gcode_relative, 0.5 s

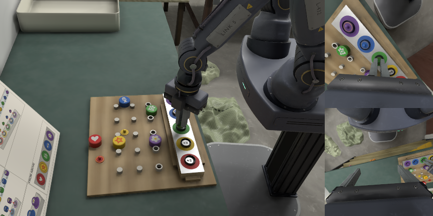R 312 -85 306, 0 0 -100, 0 100 0, 110. L 401 260 60, 0 0 -100, -81 58 0, 8. Base. Camera 491 890 679, -4 -74 -67, -100 -2 7

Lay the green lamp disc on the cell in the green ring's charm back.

T2 G91 G1 X-0.7 Y0.0 Z-5.6 A0.0 B0.0 C0.0 S16.6
